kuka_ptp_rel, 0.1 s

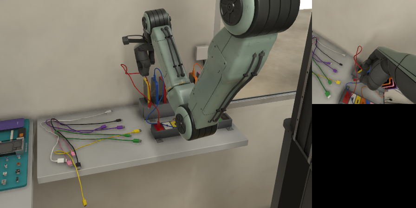R joints 67 24 111 -6 -98 7, 306 -548 1083, 0 0 -100, 22 -98 0, 0, tips 23 48 129, 25 62 131, 8 54 76, -14 52 67. Torso joints 745. Camera 285 672 1612, -2 -88 -47, -100 2 -1

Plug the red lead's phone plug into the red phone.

PTP_REL {A1 0.39, A2 -0.22, A3 2.33, A4 -0.05, A5 -1.82, A6 -0.08}
